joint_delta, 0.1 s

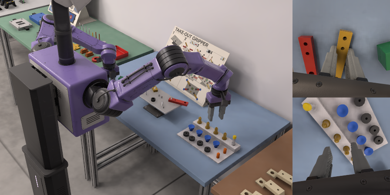R joints 146 34 2 91 -17 -66 -44, 522 -409 970, 0 0 -100, -90 43 0, 40. L joints 104 61 59 123 61 84 118, 408 224 865, 0 0 -100, 99 -15 0, 21. Torso joints 745. Base. Camera -562 -1171 1938, 55 62 -56, 75 -66 1

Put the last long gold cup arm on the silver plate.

R501500500501500500500500 L522499510510513524495479 B500500500
